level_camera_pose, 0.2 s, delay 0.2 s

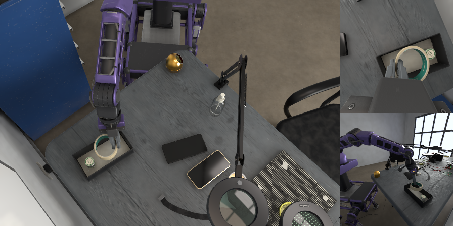R -125 982 333, 4 96 -28, -98 -1 -18, 5. Camera 1064, 6 90 42, 100 -6 0
R469746333504596472402499482005

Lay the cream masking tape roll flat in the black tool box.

R469752333504596471402499482000
